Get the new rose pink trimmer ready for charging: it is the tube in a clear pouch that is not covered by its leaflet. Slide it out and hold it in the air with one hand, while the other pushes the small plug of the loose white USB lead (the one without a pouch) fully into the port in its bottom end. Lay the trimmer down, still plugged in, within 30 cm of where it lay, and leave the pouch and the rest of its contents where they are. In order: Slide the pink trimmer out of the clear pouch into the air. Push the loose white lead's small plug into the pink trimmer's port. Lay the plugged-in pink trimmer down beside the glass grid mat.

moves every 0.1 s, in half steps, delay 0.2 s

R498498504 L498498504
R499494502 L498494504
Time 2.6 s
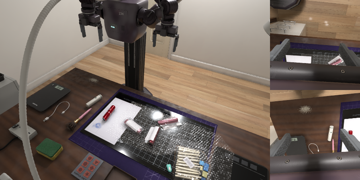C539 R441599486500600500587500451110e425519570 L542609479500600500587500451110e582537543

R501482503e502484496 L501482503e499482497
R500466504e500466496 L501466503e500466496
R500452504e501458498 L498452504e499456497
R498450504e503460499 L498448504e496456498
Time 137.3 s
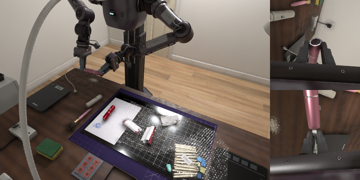C539 R426636463488596476474474407009e397538537 L451638455434533432495408461025e567587484

hold
hold
R501498503
R504500502
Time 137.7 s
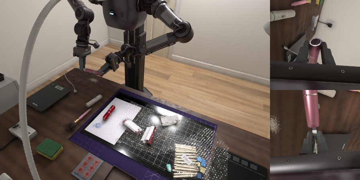C539 R425636464488596476474474407009e397538537 L451638455434533432494408461025e567586484

hold
hold
R498498504
hold
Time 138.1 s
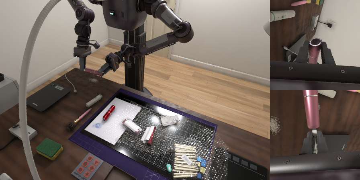C539 R426636463488596476474474407009e397538537 L451638455434533432494408461025e567586484

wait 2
R501500503
hold
R500498504
R500498504
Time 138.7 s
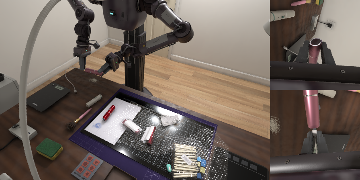C539 R426636463488596476474474407009e397538537 L451638455434533432494408461025e567586484

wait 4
R501498503
hold
hold
R501500503
hold
R501498503
R502498501
R504498502
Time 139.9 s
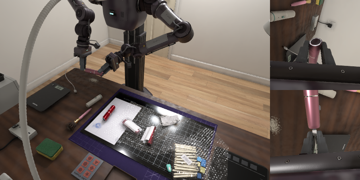C539 R426636463488596476474474407009e397538537 L451638455434533432494408461025e567586484

hold
hold
R504500502
R504500500
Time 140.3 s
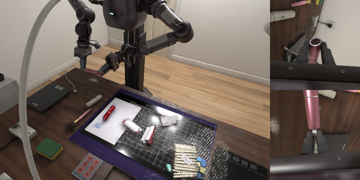C539 R426636463487596476474474407009e398538537 L451638455434533432494408461025e567586484

R504500500499498497500
R506498501
R506498501
hold
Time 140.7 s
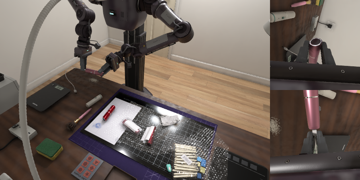C539 R427636463488596476474474407009e398539537 L452638455435533432494408461025e567586484

R506498501
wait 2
R507500499499498497500
R510500498
R512500499497498496500
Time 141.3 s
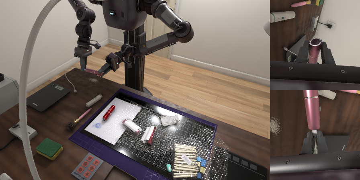C539 R427636463488596476474474407009e398539536 L452638455435533432494408461025e567586484

R513498500497496496500
R514498498
R515498496
hold
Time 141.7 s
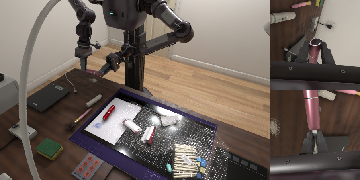C539 R427636463488596476475474407009e398539536 L452638454435533431494408461025e567586484

hold
R513498502498498495500
hold
hold
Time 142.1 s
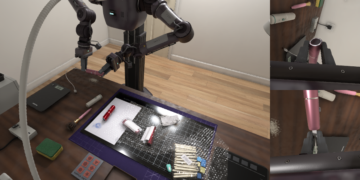C539 R428636462488596476475474407009e398539536 L453638454436533431494408461025e567586484

hold
R514500498
R517500497498496495500
R520498496
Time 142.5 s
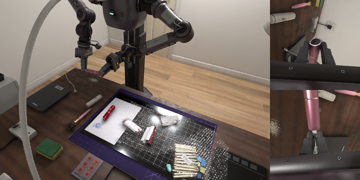C539 R428637462489596476475474407009e398539536 L453638454436533431494408461025e567586484

R520498496498496495500
R521500497
R520500496498496495500
hold
